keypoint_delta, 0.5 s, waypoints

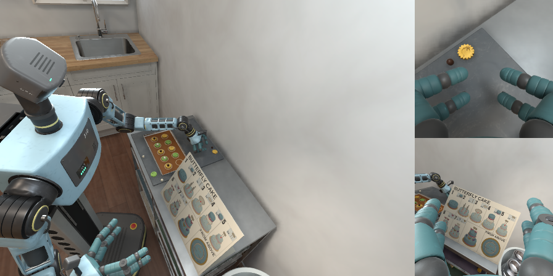R -127 588 177, 63 7 77, 76 -26 -59, 112, tips 19 -66 131, 19 66 131, -19 66 131, -19 -66 131. L 112 924 821, 65 75 -12, -18 0 -98, 35, tips 19 25 110, 19 -25 110, -19 -26 110, -19 26 110. Base. Camera 988, 10 71 70, 99 -14 0

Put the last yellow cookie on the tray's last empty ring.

R500500500500500500500500500 L587519519503499499502499508t500500500i500500500m500500500r500500500 B500500500
